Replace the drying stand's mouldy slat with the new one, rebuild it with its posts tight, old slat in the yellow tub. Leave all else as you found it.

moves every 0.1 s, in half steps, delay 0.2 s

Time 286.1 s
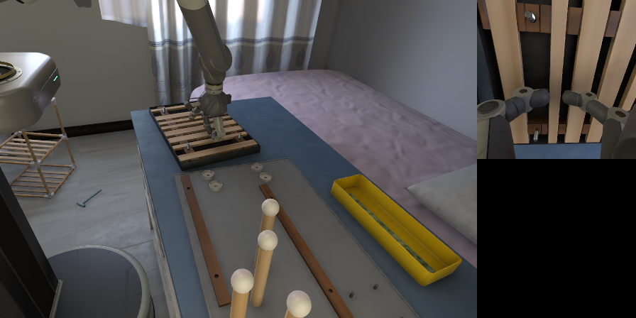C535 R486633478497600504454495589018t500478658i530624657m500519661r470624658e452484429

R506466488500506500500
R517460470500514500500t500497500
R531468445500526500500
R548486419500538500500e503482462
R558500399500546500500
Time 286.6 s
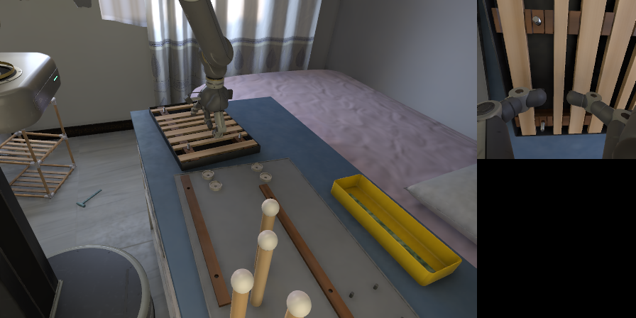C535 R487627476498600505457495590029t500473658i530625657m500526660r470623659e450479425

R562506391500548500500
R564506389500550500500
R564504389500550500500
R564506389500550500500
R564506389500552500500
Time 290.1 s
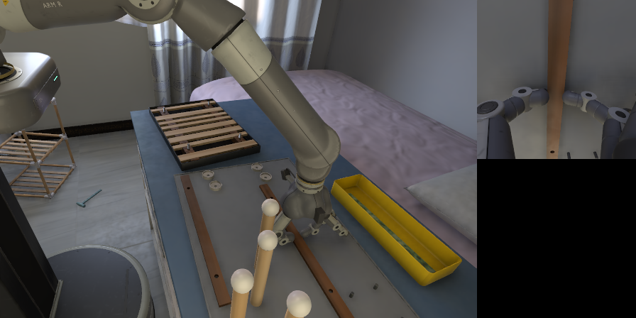C535 R548641372505600502594495533018t500477658i530620660m500519660r470618663e469509382

R500492500i500494504r500501499
R500490500i500494504
R500492500
Rr500498501
hold
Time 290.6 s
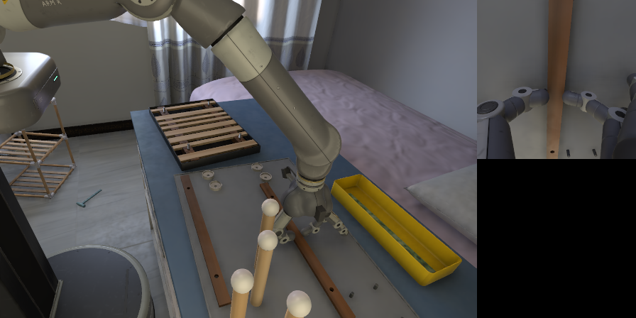C535 R548639372505600502594495533018t500477658i530612666m500519660r470616664e468508382

Rr500496502
R500498500r500496503
R500490500
R498480502
R496466512
R491456524
R483462548500498500500
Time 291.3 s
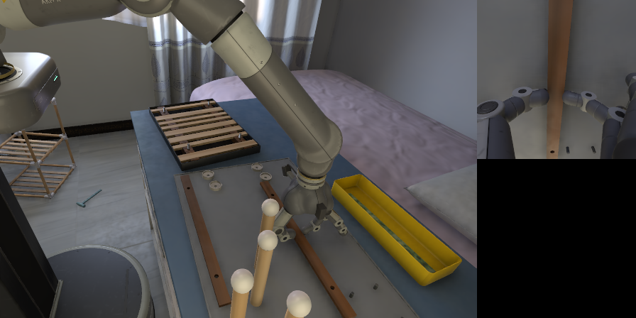C535 R548637372505600502594495533018t500477658i530611667m500519660r470611668e468506382

R474476569
R468486589500498502500
R462490603500496502500
R460490609
R460490611500498500500
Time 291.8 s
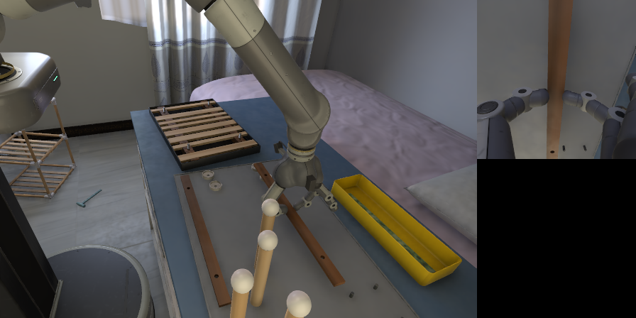C535 R542629387505600502594495534018t500477658i530611667m500519660r470610668e465495390

R460492611500496500500
R460492609500496502500
R460490609500496502500
R460490609
R460492611500498500500
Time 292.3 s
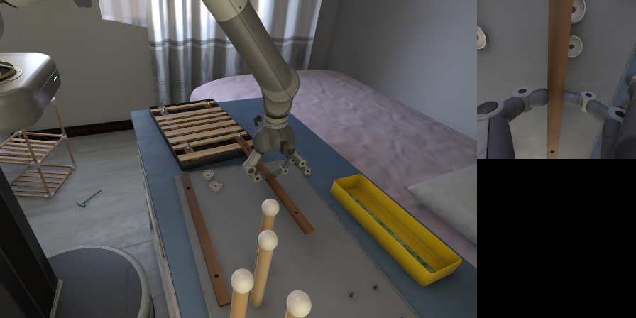C535 R531627417505600502593495537018t500477658i530611667m500519660r470610668e460486408

R460492611500496500500
R460490611e471494567
R460490609502496500500e468496567
R460492609e471500561
R460492609500498500500e471502559
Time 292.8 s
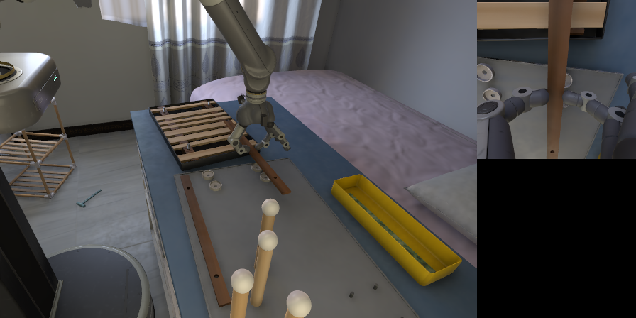C535 R520624448505600502592495540018t500477658i530611667m500519660r470610668e452483426

R460492609500496500500
R460492609
R460490609500496500500
R462490609
R462492609500496500500
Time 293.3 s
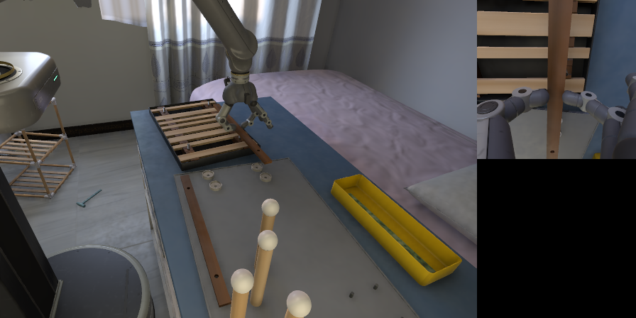C535 R508622478505600502590495543018t500477658i530611667m500519660r470610668e444484443

R462494603
R466496591502498500500
R472504573502498500500
R481522550
R489538530
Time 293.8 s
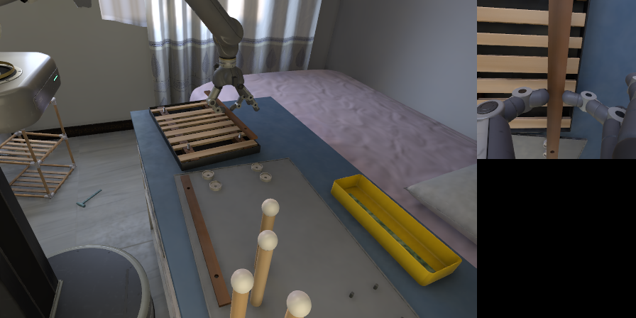C535 R498620507505600502589495545018t500477658i530611667m500519660r470610668e435489457

R496536514
R500524504
R500512500
hold
hold
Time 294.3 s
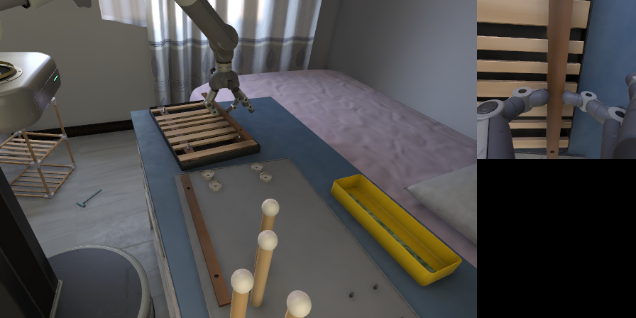C535 R495628515504600502589495546018t500477658i530611667m500519660r470610668e435497461

R500498498
hold
R500500498
R498502496500498500500
R498504498
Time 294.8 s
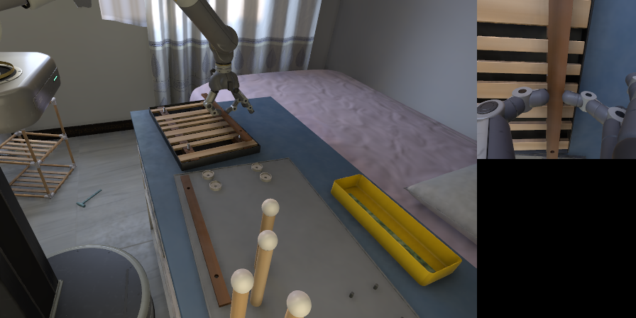C535 R495628515505600503589495546018t500477658i530611667m500519660r470610668e435497461

R500504498
R500506500
R500508500
R500510498m500496498
R500508498
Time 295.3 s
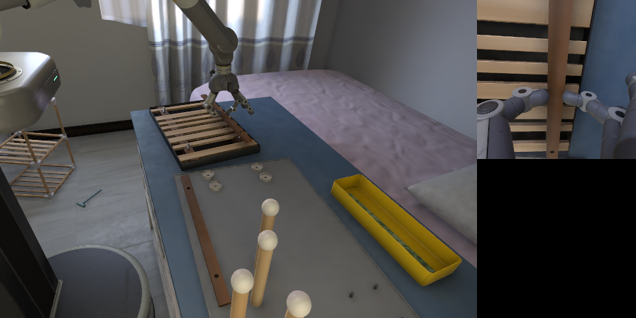C535 R495629515505600503588495546018t500477658i530611667m500519660r470610668e435498461

R500508498
R500508500
R500510500
R500508500
R500504500
